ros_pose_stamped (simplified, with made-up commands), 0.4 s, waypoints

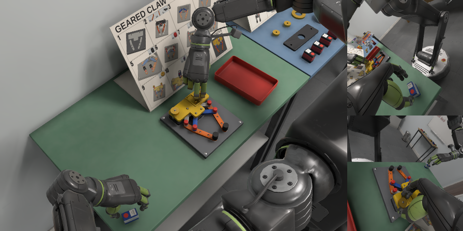R 449 -56 65, -1 0 -100, -60 80 1, 31, tips 15 23 124, 24 70 125, 6 70 125, -10 40 66, -22 39 60. L 307 363 61, -2 0 -100, 35 94 0, 50, tips 15 -14 124, 24 -79 125, 6 -79 125, -10 -40 66, -21 -39 60. Base. Camera 16 492 915, 40 -40 -82, -70 -71 0
right_pose: {position: {x: 0.4485, y: -0.0561, z: 0.0649}, orientation: {x: 0.316, y: -0.949, z: -0.003, w: 0.004}}
right_gripper: {position: 0.0314}
right_thumb: {thumb_x: 0.0147, thumb_y: 0.0234, thumb_z: 0.1243}
right_index: {index_x: 0.0238, index_y: 0.0697, index_z: 0.1250}
right_middle: {middle_x: 0.0063, middle_y: 0.0699, middle_z: 0.1249}
right_ring: {ring_x: -0.0101, ring_y: 0.0404, ring_z: 0.0661}
right_little: {little_x: -0.0217, little_y: 0.0391, little_z: 0.0595}
left_pose: {position: {x: 0.3066, y: 0.3625, z: 0.0614}, orientation: {x: -0.176, y: -0.984, z: 0.000, w: 0.008}}
left_gripper: {position: 0.0502}
left_thumb: {thumb_x: 0.0149, thumb_y: -0.0140, thumb_z: 0.1241}
left_index: {index_x: 0.0235, index_y: -0.0794, index_z: 0.1253}
left_middle: {middle_x: 0.0065, middle_y: -0.0790, middle_z: 0.1248}
left_ring: {ring_x: -0.0097, ring_y: -0.0404, ring_z: 0.0657}
left_little: {little_x: -0.0212, little_y: -0.0393, little_z: 0.0597}
base: {forward: 0.0000, left: 0.0000, turn_left: 0.000}

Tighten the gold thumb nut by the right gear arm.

right_pose: {position: {x: 0.4485, y: -0.0561, z: 0.0649}, orientation: {x: 0.630, y: -0.777, z: -0.001, w: 0.004}}
right_gripper: {position: 0.0313}
right_thumb: {thumb_x: 0.0148, thumb_y: 0.0232, thumb_z: 0.1243}
right_index: {index_x: 0.0238, index_y: 0.0693, index_z: 0.1249}
right_middle: {middle_x: 0.0063, middle_y: 0.0696, middle_z: 0.1249}
right_ring: {ring_x: -0.0102, ring_y: 0.0404, ring_z: 0.0656}
right_little: {little_x: -0.0214, little_y: 0.0393, little_z: 0.0595}
left_pose: {position: {x: 0.3070, y: 0.3628, z: 0.0615}, orientation: {x: -0.177, y: -0.984, z: -0.001, w: 0.007}}
left_gripper: {position: 0.0503}
left_thumb: {thumb_x: 0.0150, thumb_y: -0.0139, thumb_z: 0.1241}
left_index: {index_x: 0.0235, index_y: -0.0795, index_z: 0.1253}
left_ring: {ring_x: -0.0098, ring_y: -0.0405, ring_z: 0.0656}
left_little: {little_x: -0.0209, little_y: -0.0393, little_z: 0.0597}
base: {forward: -0.0001, left: -0.0002, turn_left: 0.000}
